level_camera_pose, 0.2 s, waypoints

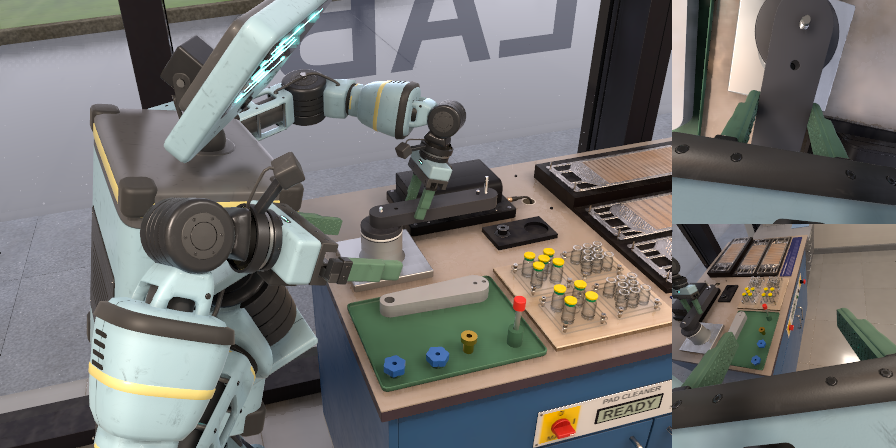R 3 411 615, 78 42 47, 53 -4 -85, 110. L 135 729 1236, -31 95 -8, -25 0 97, 52. Base. Camera 860, -3 52 85, 100 5 0
R501603404578542547553496415110 L534682559469595492475500597052 B500500500

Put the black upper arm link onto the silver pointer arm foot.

L534682559469595492475500597067
